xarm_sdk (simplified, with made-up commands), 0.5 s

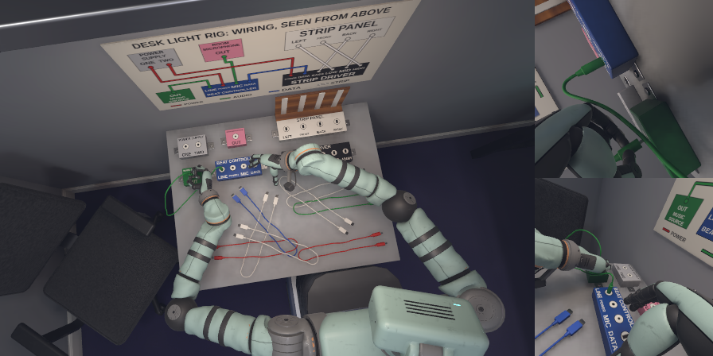R 545 239 120, -30 30 -91, 71 71 0, 81, tips 13 -10 103, 18 89 104, 3 90 105. L 597 485 56, 48 81 -35, -87 50 -3, 1, tips 15 -29 91, 15 -46 92, 5 -38 52. Base. Camera 355 237 1150, 17 -1 -99, -14 -99 -2
right.set_servo_cartesian([545.4, 239.0, 120.1, -180.0, -25.0, 135.0])
right.set_gripper_position(850)
right.move_thumb(12.6, -10.4, 103.3)
right.move_index(17.8, 89.0, 104.3)
right.move_middle(3.4, 89.7, 105.3)
left.set_servo_cartesian([596.5, 485.1, 55.6, -175.4, 69.5, -115.6])
left.set_gripper_position(6)
left.move_thumb(15.2, -29.0, 90.6)
left.move_index(15.4, -46.2, 92.5)
left.move_middle(5.5, -38.1, 52.2)
base.move(0.0, 0.0, 0.0)

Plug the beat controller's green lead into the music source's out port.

right.set_servo_cartesian([545.6, 239.2, 119.9, -179.9, -25.1, 135.0])
right.move_thumb(12.6, -10.3, 103.3)
left.set_servo_cartesian([597.0, 486.0, 48.2, -175.6, 69.4, -115.8])
left.move_thumb(19.6, -54.0, 71.5)
left.move_index(21.9, -22.7, 70.4)
left.move_middle(5.5, -37.4, 52.8)
base.move(0.1, -0.1, 0.0)
